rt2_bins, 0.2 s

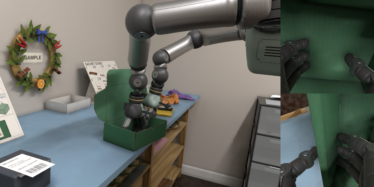R 513 -91 41, 16 9 -98, 19 97 12, 26, tips 0 -21 144, 23 23 146, 0 22 146, -23 21 146. L 523 48 21, 6 -2 -100, 18 98 -1, 59, tips 0 39 144, 23 -38 146, 0 -38 146, -23 -37 147. Base. Camera 115 974 391, 38 -91 -18, -91 -40 8

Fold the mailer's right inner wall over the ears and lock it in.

0 128 127 128 145 124 129 239 128 130 127 128 126 128 128 126 128 128 126 128 128 128 128 128 128 128 134 128 128 128 128 128 128 128 128 128 128 128 128 128 128 128
